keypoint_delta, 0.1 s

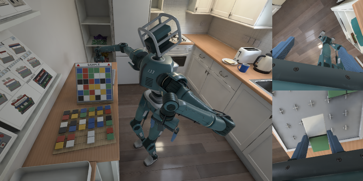R -389 770 1402, 1 100 1, -100 1 -8, 46. L 156 580 401, 0 100 0, -76 0 65, 110. Base. Camera 876, 2 62 78, 100 -4 0

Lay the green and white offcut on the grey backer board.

R517531521492500499508500501 L500500500500499500500499500 B500500500
